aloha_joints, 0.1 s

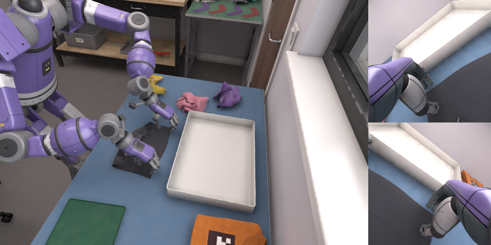R joints 48 37 -29 101 23 -68 32, 551 -226 27, 2 0 -100, 100 0 2, 39, tips 14 20 124, 21 74 126, 4 74 125, -12 75 122. L joints 106 14 -113 87 38 -63 98, 559 -20 28, 2 0 -100, -100 0 -2, 39, tips 14 -20 124, 21 -74 125, 4 -74 125, -13 -75 122. Torso joints 432. Base. Camera 790 -712 762, -15 71 -69, 97 24 3
[1.845, 0.236, -1.978, 1.516, 0.656, -1.092, 1.706, 0.41, 0.014, -0.020, 0.124, 0.021, -0.074, 0.125, 0.004, -0.074, 0.125, -0.013, -0.075, 0.122, 0.829, 0.639, -0.502, 1.758, 0.404, -1.188, 0.553, 0.41, 0.014, 0.020, 0.124, 0.021, 0.074, 0.126, 0.004, 0.074, 0.125, -0.012, 0.075, 0.122, 0.432, 0.000, 0.000, 0.000]

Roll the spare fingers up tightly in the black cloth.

[1.833, 0.235, -1.982, 1.505, 0.644, -1.079, 1.702, 0.41, 0.015, -0.019, 0.124, 0.021, -0.074, 0.125, 0.004, -0.074, 0.125, -0.013, -0.075, 0.122, 0.824, 0.630, -0.505, 1.746, 0.388, -1.180, 0.561, 0.41, 0.015, 0.020, 0.124, 0.021, 0.074, 0.126, 0.004, 0.074, 0.125, -0.012, 0.074, 0.122, 0.432, 0.000, 0.000, 0.000]
